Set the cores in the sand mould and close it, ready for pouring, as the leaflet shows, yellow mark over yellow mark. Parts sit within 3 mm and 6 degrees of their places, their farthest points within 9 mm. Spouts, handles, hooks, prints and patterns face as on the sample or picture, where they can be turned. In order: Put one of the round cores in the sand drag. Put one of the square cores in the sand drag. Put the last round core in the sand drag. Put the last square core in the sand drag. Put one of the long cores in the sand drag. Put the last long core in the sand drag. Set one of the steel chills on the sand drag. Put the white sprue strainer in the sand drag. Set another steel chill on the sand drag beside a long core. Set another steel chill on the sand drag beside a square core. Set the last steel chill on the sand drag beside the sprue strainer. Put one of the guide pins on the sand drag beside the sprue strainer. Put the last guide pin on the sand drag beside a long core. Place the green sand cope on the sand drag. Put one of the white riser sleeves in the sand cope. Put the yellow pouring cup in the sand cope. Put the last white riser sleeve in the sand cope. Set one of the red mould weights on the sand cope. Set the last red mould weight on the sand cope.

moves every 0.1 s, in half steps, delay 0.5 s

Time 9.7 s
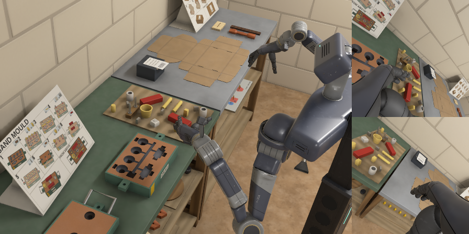C537 R611742674500600500409500543096t515488623i521606624m504606625r487607622l472604602e702731667 L531743574530509595592470473096t515512623i521394624m504394625r487393622l472396602e581792489

hold
L504500500
L509500504501506502500e502496495
L512502510504510503500e503490483
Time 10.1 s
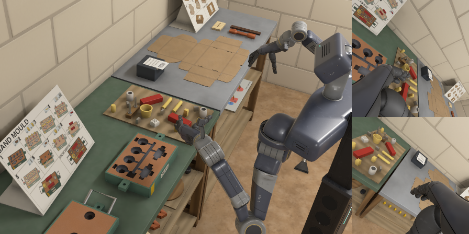C537 R611742674500600500409500543096t515488623i521606624m504606625r487607622l472604602e702731667 L531742575530505595591468474096t515512623i521394624m504394625r487393622l472396602e582793490

L513508513504514504500e506486472
L518512513506516504500e510482466
L518518513510514502500e514478462
L514524511511512499500e519476457
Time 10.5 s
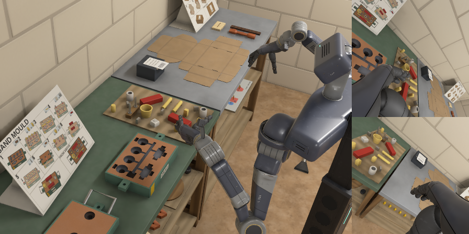C537 R611742674500600500409500543096t515488623i521606624m504606625r487607622l472604602e702731667 L532743576531505595591469472096t515512623i521394624m504394625r487393622l472396602e582792490

L510528506511508495500e520472459
L505532502510504493500e523472462
L501534497509500491500e523472466
L497534495506496490500e521476471
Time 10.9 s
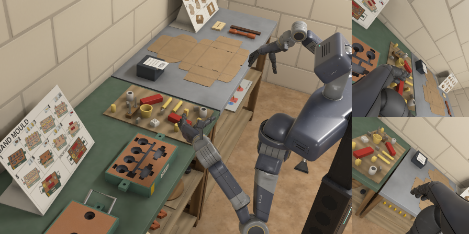C537 R611742674500600500409500543096t515488623i521606624m504606625r487607622l472604602e702731667 L536745579541501591588473460096t515512623i521394624m504394625r487393622l472396602e585789483

L496530493504494491500e518480478
L496522493504496494500e512486483
L498512496503498496500e504492491
L501504497e501496497
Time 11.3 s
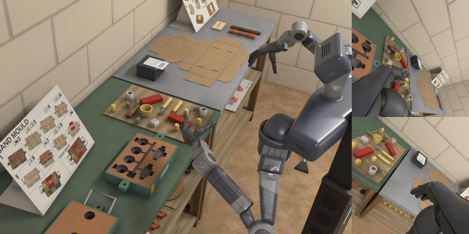C537 R611742674500600500409500543096t515488623i521606624m504606625r487607622l472604602e702731667 L537752580545492589585472455096t515512623i521394624m504394625r487393622l472396602e590783475

Le499498498
hold
hold
hold
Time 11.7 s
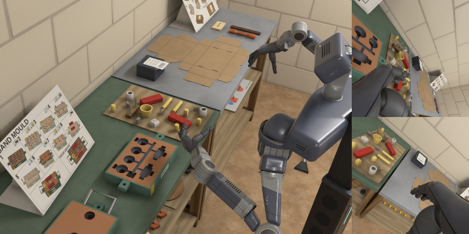C537 R611742674500600500409500543096t515488623i521606624m504606625r487607622l472604602e702731667 L536757579541487590585469457096t515512623i521394624m504394625r487393622l472396602e593780471

hold
hold
L503498496
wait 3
Le506516517
Le515536539
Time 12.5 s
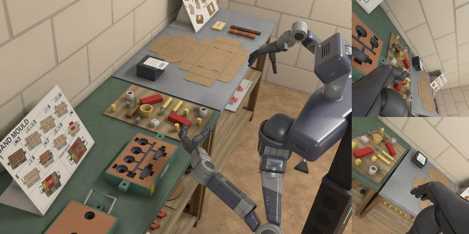C537 R611742674500600500409500543096t515488623i521606624m504606625r487607622l472604602e702731667 L536757579541487590585469457096t515512623i521394624m504394625r487393622l472396602e593780471

Le520546553
Le519548560
Le516544563
Le513540567
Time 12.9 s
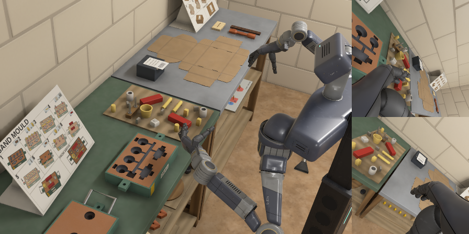C537 R611742674500600500409500543096t515488623i521606624m504606625r487607622l472604602e702731667 L536757579541487590585469457096t515512623i521394624m504394625r487393622l472396602e594781472

Le513538570
Le510534573
Le507530577
Le504524579
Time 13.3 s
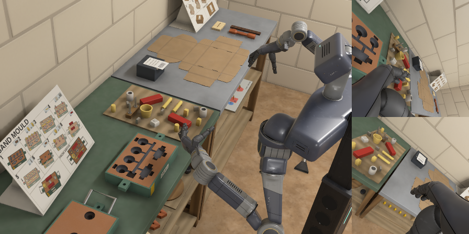C537 R611742674500600500409500543096t515488623i521606624m504606625r487607622l472604602e702731667 L536757579541486590585469457096t515512623i521394624m504394625r487393622l472396602e599791485

Le502520580
L499498498499498503500e500514572
L491494496502494508500
L482490491503488514500e503500510
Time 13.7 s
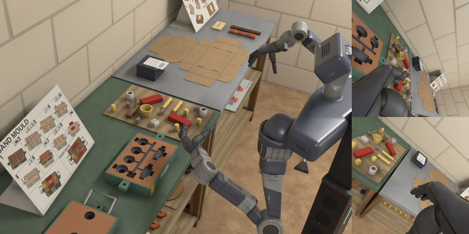C537 R611742674500600500409500543096t515488623i521606624m504606625r487607622l472604602e702731667 L536757579541486590585468457096t515512623i521394624m504394625r487393622l472396602e601799501

L470488486504482521500e504500509
L462484483505476524500e504502518
L457482481505472524500e506502513
L458480479505472524500e506498499
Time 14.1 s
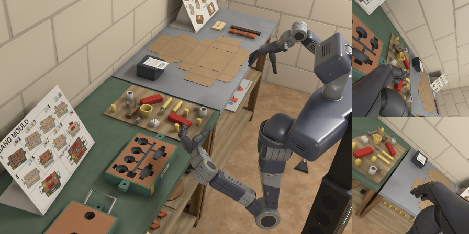C537 R611742675500600500410500543096t515488623i521606624m504606625r487607622l472604602e702731667 L535756579539487591586471459096t515512623i521394624m504394625r487393622l472396602e602802516

L459476476504470522500e506498490
L462470474506470521500e504498494
L477456480507476523500e497502513
L495444494506486526500e489504546
